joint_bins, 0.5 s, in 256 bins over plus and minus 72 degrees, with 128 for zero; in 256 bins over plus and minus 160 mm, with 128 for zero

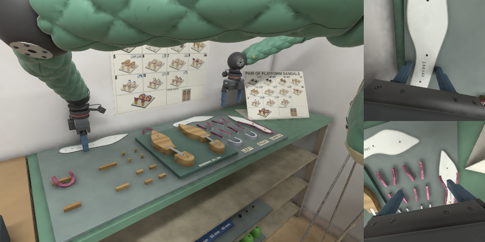R joints 101 60 -123 115 -96 66 -114, 672 -345 134, 0 0 -100, -19 -98 0, 110. L joints 86 33 -117 65 99 -62 -77, 950 313 21, 0 0 -100, -95 31 0, 60. Torso joints 787. Camera 172 621 441, 61 -70 -37, -74 -67 4

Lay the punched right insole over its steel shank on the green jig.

128 128 128 128 128 128 128 255 128 128 128 128 128 128 128 89 128
